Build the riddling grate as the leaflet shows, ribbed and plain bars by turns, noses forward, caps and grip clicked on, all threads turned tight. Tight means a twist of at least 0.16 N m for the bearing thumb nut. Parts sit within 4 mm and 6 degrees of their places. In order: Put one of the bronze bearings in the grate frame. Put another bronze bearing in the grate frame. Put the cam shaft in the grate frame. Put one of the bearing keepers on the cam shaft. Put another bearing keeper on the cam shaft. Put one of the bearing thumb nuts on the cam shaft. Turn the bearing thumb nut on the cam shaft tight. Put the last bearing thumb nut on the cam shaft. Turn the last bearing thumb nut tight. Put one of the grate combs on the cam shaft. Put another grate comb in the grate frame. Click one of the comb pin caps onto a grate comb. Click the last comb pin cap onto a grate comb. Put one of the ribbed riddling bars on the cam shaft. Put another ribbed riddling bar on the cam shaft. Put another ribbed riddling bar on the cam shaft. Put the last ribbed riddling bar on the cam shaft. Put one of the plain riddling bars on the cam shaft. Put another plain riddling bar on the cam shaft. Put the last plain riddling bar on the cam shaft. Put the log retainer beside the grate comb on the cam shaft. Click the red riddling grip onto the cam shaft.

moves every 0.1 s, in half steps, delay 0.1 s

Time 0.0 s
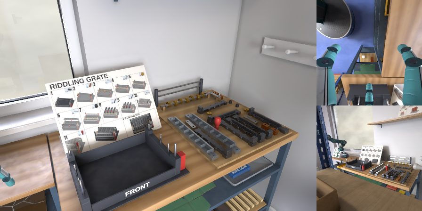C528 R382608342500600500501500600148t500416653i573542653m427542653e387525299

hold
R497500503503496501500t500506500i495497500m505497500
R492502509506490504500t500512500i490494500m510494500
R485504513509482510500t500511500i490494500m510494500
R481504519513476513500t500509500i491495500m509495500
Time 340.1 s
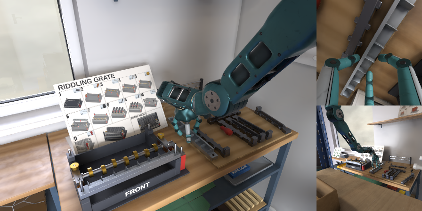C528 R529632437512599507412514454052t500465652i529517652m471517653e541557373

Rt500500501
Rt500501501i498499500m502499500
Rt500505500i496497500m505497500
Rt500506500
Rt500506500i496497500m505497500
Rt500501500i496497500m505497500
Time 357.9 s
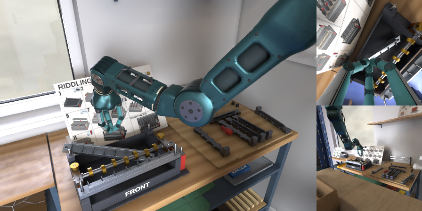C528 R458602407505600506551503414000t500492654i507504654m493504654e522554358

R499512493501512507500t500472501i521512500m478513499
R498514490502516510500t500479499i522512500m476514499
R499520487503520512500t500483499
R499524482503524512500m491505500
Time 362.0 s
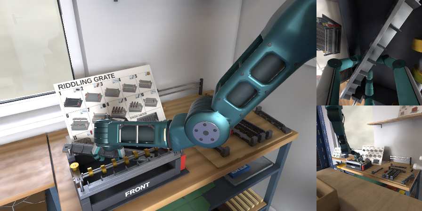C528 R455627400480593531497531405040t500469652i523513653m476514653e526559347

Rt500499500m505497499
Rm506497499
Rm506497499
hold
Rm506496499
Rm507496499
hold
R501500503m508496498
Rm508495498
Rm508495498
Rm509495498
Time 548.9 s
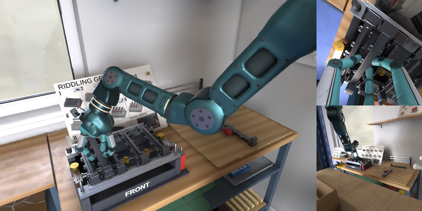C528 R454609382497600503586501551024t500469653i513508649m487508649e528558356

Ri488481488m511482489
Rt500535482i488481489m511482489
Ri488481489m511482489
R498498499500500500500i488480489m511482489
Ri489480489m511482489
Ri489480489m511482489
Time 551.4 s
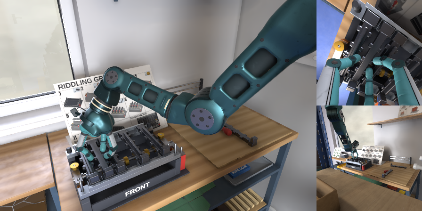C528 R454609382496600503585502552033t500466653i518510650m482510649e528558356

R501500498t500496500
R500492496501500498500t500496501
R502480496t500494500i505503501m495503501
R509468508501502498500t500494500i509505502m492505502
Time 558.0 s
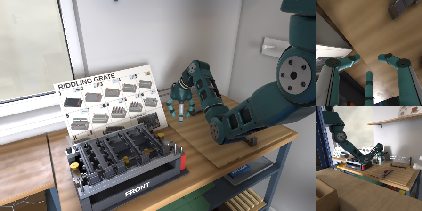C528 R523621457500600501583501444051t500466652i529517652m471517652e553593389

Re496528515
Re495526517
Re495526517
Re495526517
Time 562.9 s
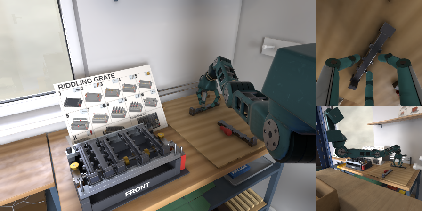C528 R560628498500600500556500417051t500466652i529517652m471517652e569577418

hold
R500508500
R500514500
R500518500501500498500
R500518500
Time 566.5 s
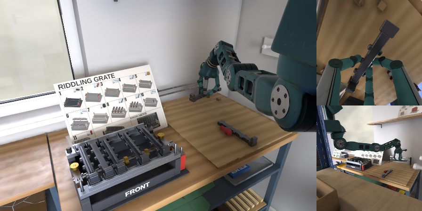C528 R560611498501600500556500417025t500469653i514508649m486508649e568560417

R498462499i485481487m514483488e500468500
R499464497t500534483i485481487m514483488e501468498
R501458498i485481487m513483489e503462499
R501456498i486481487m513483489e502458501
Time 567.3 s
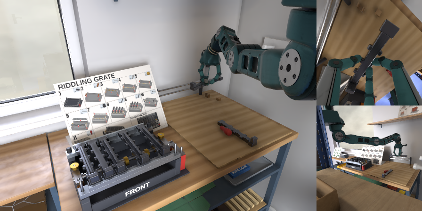C528 R560595498501600500556500417025t500469653i514508649m486508649e568545417

R501462498i487480488m511482490e500464500
R501466498i488480488m510482490e501464498
R499478497i488480488m510482490e501474498
Ri488479488m510482490
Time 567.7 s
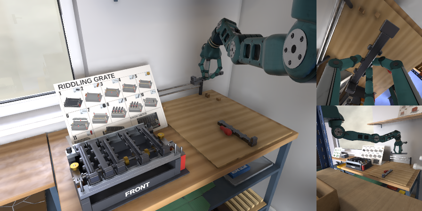C528 R560588498501600500556500417025t500469653i514508649m486508649e568537417

Ri489479488m509482490
Ri489479489m509482491
Ri489479489m508482491
Ri489479489m508481491
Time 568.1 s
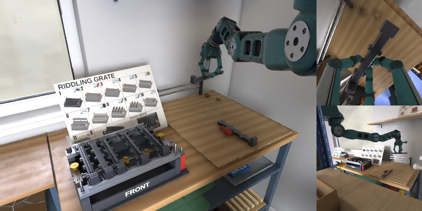C528 R560588498501600500556500417025t500469653i514508649m486508649e568536417

R503490497i489479489m508481491
R508486491i489480489m508481491
R514480482i490480489m507481491
R523478471t500535481i490480489m507481491
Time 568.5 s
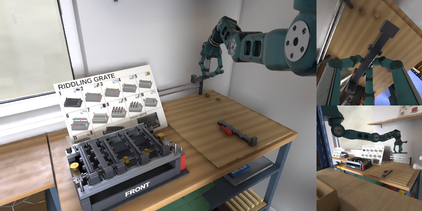C528 R561587497501600500556500417025t500469653i514508649m486508649e569537417

R530476456i490480489m507481491
R532478435499498502500i490480489m507481491
R525482415499492502500i490480489m507481491
R513486399500486500500i490480489m507481491
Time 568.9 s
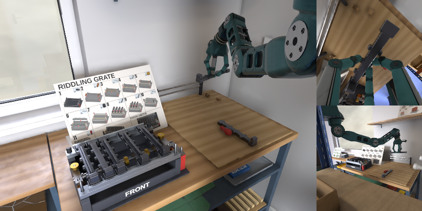C528 R566583489501600501556500417025t500469653i514508649m486508649e572550412

R490490391500480500500i490480489m507481491
R468492393498474499500i490480489m507481491
R442494408498466499500i490480489m507481491
R413496434503460499500i490480489m507481491
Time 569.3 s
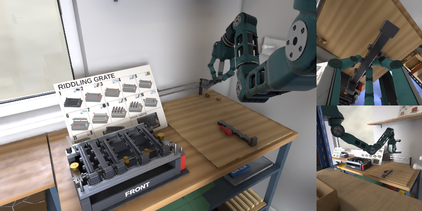C528 R565581468501600502566501425025t500469653i514508649m486508649e572566403

R393498456504456500500i490480489m507481491
R386500466509456499500i490480489m507481491
R386500466510458502500i490480489m507481491
R389500463508462501500i490480490m507481492
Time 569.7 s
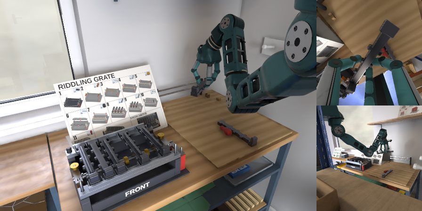C528 R546582457501600507585503448025t500469653i514508649m486508649e563572398

R393500461506464501500i490480490m507481492
R394502452504466502500i490480490m507481492
R397504445504466502500i490480490m507481492
R402502440504468502500i490480490m507481492
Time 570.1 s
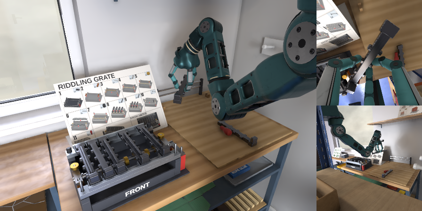C528 R523583449498599512596505472025t500469653i514508649m486508650e552575394

R405504437504468502500i490480490m506481492
R406506436500468500500i490480490m506481492
R409506433498466499500i490480490m506481492
R411508429498466499500i490480490m506481492
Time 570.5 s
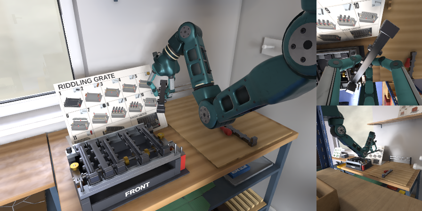C528 R502585437496599513600505495025t500469653i514508649m486508650e542577388

R415510424500466500500i490480490m506481492
R422512419500466500500i490480490m506481492
R429514413500464500500i490480490m506481492
R435518409500464500500i490480490m506481492
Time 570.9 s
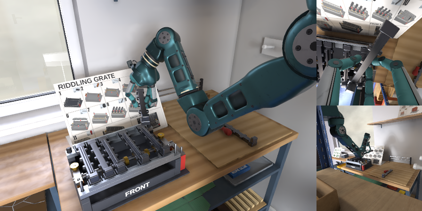C528 R484588421494599512598504520025t500470653i514508649m486508650e532578381

R444524407498466499500i490480490m506481492
R453532406497470497500i490480490m506481492
R466538418496476494500i490480490m506481492
R480542435494484493500i490480490m506481492
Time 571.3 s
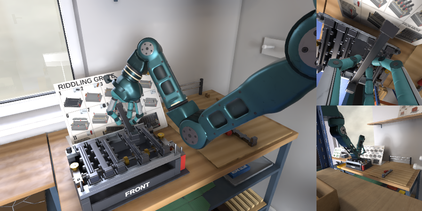C528 R472593402493599510590502543025t500470653i514508649m486508650e527582371

R495540456495492496500i490480490m506481492
R502534475497498497500i490480490m506481492
R505522489i490480490m506481492
R503508497i490480490m506481492
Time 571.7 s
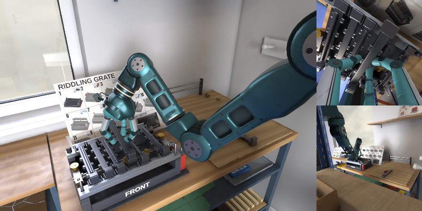C528 R470602392497600507587499550025t500470653i514508649m486508650e528585365

R502500501497500501500i490480490m506481492
Ri490480490m506481492
Ri490480490m506481492
R501498498i490480490m506481492
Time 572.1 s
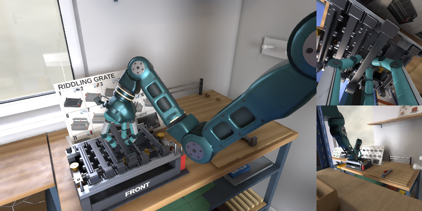C528 R470604392497600506587500550025t500470653i514508649m486508650e529586364

R500502500496498498500i490480490m506481492
R500504500494498499500i490480490m506481492
R501504503494498499500i490480490m506481492
R501504503494500499500i490480490m506481492
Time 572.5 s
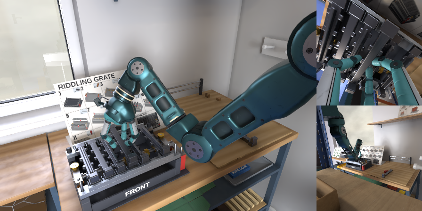C528 R470605392497600504586501551025t500470653i514508649m486508650e528586365

R500506504494500499500i490480490m506481492
R499506502494500499500i490480490m506481492
R501506498i490480490m506481492
R502504496i490480490m506481492
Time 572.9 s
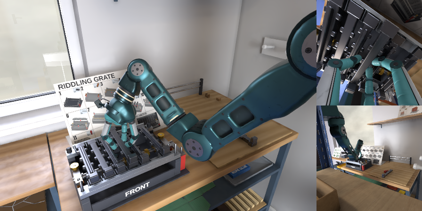C528 R470607392498600499586502551025t500470653i514508649m486508650e529585366

R504506495i490480490m506481492
R504506495i490480490m506481492
R502508496i490480490m506481492
R500506500i490480490m507481492
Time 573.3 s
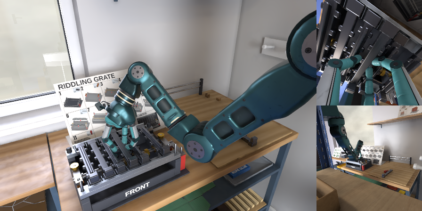C528 R470609391498600499586502551025t500470653i514508649m486508650e530586365

Ri490480490m507481492
Ri490480489m507481491
Ri490480489m506481491
Ri490480489m507481491
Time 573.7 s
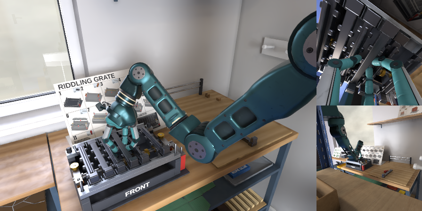C528 R470609391497600499586503551025t500470652i514508649m486508649e530586365

R500498500500500500500i490480490m507481492
Ri490480490m507481492
Ri490480490m506481492
Ri490480490m507481492
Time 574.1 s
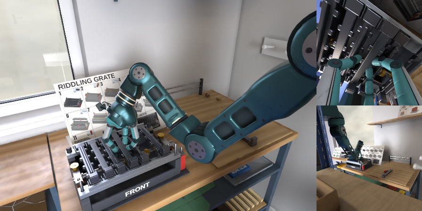C528 R470609392497600499586503551025t500470652i514508649m486508649e530587365

R500496500i490480490m507481492
Ri490480490m507481492
Ri490480490m507481492
Ri490480490m507481492
R500500500t500527487i489488492m508488494
Rt500510497i497495498m502495498
Rt500499500i501500500m499500500
Rt500499500i501501500m499501500
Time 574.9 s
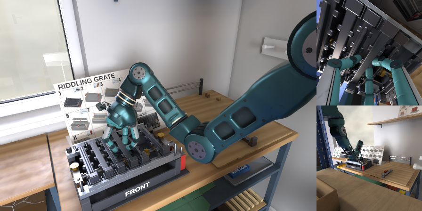C528 R470609392497600499586503551026t500469652i514508649m486508649e530587365

Rt500499500i502501500m498501500
Rt500499499i503502500m497502500
Rt500497500i505503501m495503501
Ri505503501
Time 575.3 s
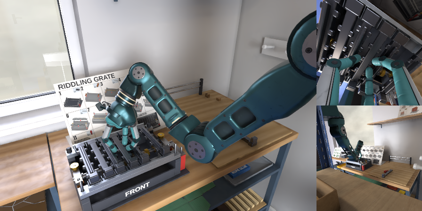C528 R470609392497600499586503551029t500467652i515509649m484509649e530586365

Ri505503501m495503501
Rt500497500i505503501
R501502498m495503501
R501494498i504502502
R500486496t500498501m497502502
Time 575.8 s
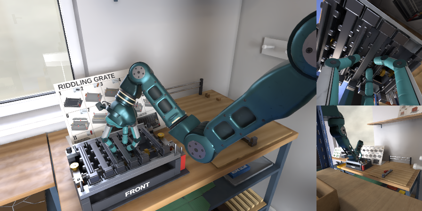C528 R470609392497600499586503551037t500466652i520511649m481511649e530586365

R499478497i500500501m500500501
R499478497t500501501i502501501m498501501
R500486500t500503500i503502501m497502501
Rt500504500i504502501m496502501
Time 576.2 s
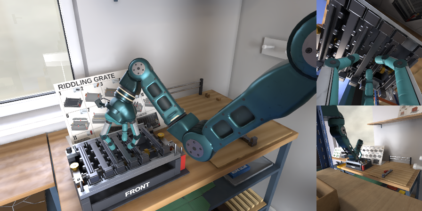C528 R470605391497600499586503551042t500464653i522513651m478513651e529585366

Rt500504500i504502501m496502501
hold
R500498500
R500492500e498492499
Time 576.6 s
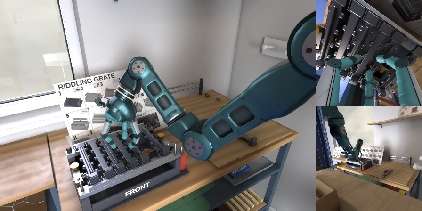C528 R470605391497600499586503551045t500468653i526515652m474515652e528585366

R500478500e500478500
R500462500e500462500
R501450498e497454501
R501446498e495452502
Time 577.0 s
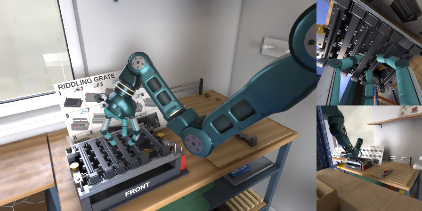C528 R470600391497600499586503551045t500469653i527515652m473515652e528581366

R500450500e497454503
R500454500e497454501
R502458501e500456500
R502456501e500456500
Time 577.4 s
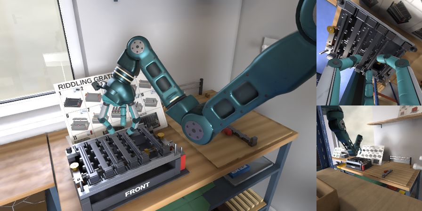C528 R470590391497600499586503551045t500469653i527515652m473515652e528571366

R502458501e500456500
R500458500e500456500
R500458500e498456499
R500464500e501458498
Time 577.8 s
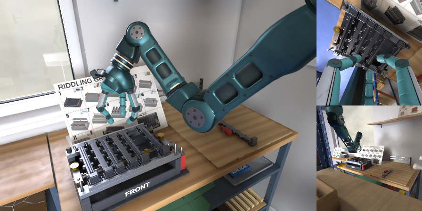C528 R470581391497600499586503551045t500469653i527515652m473515652e528562366

R500476500e504468495
hold
hold
R500500500
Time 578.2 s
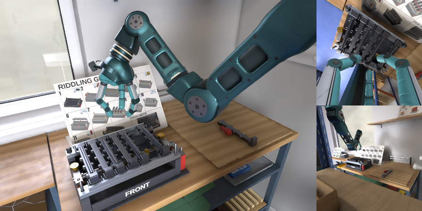C528 R470576391497600499586503551045t500469653i527515652m473515652e529556366

hold
hold
R515492504505500504500t500497499i503502500m497502500
R533486510509500510500
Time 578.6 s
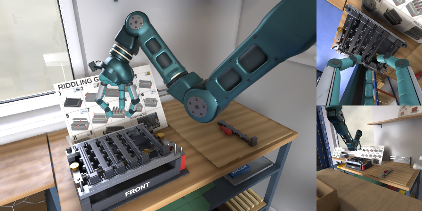C528 R470576391497600499586503551045t500469653i527515652m473515652e528556366

R554488517513500514500t500498500
R569490523516500518500
R584492527522500520500
R595494532528502521500
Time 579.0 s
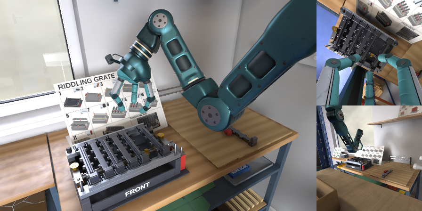C528 R482573395485598510585508551052t500466653i530517652m470517652e537561364

R601498534532504516500
R602498535534504512500
R602500535535504509500
R602500535534506506500
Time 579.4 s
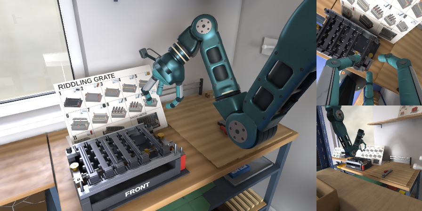C528 R502572403474591532586506551052t500466653i530517652m470517652e553568356

R602502537534508502500
R600502536533508494500
R600502536531508489500
R600504536529510488500
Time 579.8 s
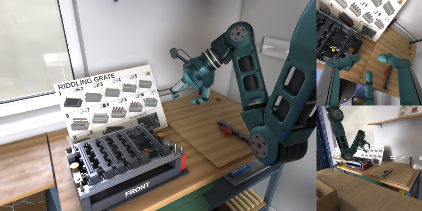C528 R524572411476581554588495547052t500466653i530517652m470517652e564571344

R601506539528510486500
R601510539525510482500
R601514539522512479500
R599522538516512478500
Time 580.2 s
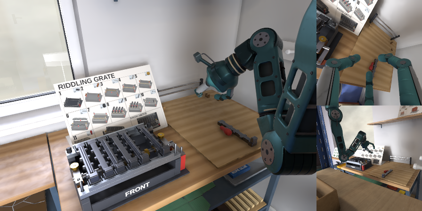C528 R545573419487570570589478539052t500466653i530517652m470517652e567572337

R596528539509510478500
R595536538503510477500
R593544538498510480500
R589552536492508483500
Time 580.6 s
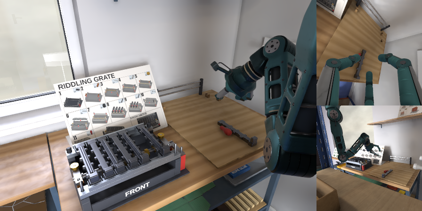C528 R565579426502567574587462531052t500466653i530517652m470517652e567572336

R579564534484506487500
R570574530478504491500
R559584525472504494500
R548592520466504498500
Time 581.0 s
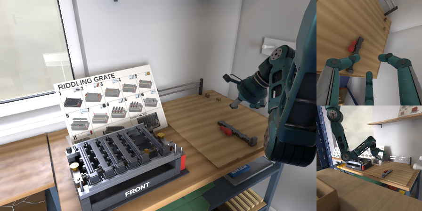C528 R581593433510575566585459533052t500466653i530517652m470517652e570571344

R534596517462502503500
R523592512458502506500
R514576508463500506500
R505558504467500506500
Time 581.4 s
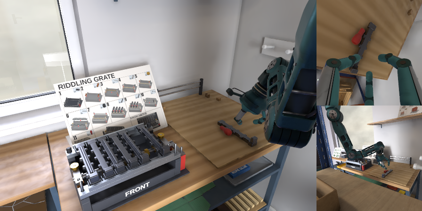C528 R588613435509590542587472542052t500466653i530517652m470517652e575569356

R502540501479500504500
R500528500488500503500
hold
R500504500498500499500
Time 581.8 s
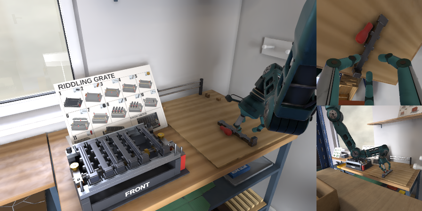C528 R589621435506595530587481545052t500466653i530517652m470517652e578566364

hold
hold
R500504500495500502500
R500508500490500502500
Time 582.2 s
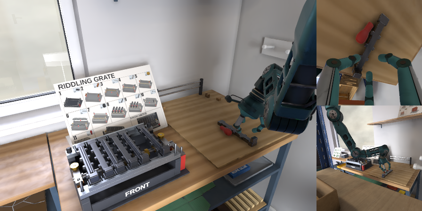C528 R589621435506596529587481545052t500466653i530517652m470517652e578565365

R501508503486500503500
R501508503483500504500
R502508505479500504500
R500510504476500505500
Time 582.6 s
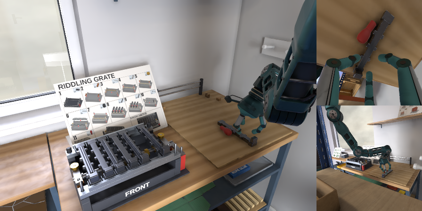C528 R589623435504598519587488547052t500466653i530517652m470517652e579563370

R501510503473500506500
R501514503476500505500
R501524503485500504500
R500532500
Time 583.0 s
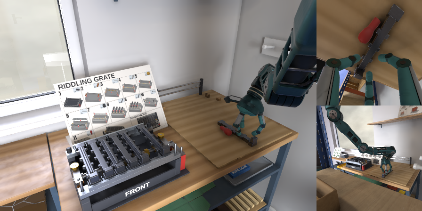C528 R589626436500600501588499548052t500466653i530517652m470517652e583556381

R501530498
R500522500
R498512499
R498504499498500499500
